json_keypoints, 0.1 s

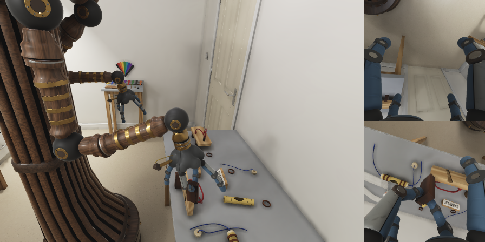R 550 -364 202, 27 -8 -96, 47 88 6, 15, tips 0 -16 178, 115 0 177, 0 18 179, -115 0 177. L 239 424 164, 23 26 -94, -87 48 -8, 195, tips 0 110 179, 110 0 179, 0 -110 179, -110 0 179. Base. Camera 401 -904 757, 14 88 -45, 99 -13 6
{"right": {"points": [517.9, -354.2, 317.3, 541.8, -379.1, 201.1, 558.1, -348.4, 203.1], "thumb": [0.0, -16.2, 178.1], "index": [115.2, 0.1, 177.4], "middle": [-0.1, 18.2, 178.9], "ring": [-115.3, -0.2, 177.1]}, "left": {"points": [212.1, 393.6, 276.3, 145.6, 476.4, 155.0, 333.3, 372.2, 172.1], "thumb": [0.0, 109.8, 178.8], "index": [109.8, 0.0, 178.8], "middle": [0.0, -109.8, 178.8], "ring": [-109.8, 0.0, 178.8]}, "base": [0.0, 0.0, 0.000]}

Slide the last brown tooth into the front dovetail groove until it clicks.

{"right": {"points": [508.4, -314.2, 314.7, 536.4, -328.3, 198.4, 540.6, -308.3, 198.8], "thumb": [0.0, 10.9, 160.0], "index": [115.8, 0.0, 176.8], "middle": [-0.1, -23.8, 145.9], "ring": [-115.3, -0.2, 177.0]}, "left": {"points": [211.8, 393.4, 276.4, 145.3, 476.3, 155.1, 333.0, 372.0, 172.2], "middle": [0.0, -109.9, 178.8]}}
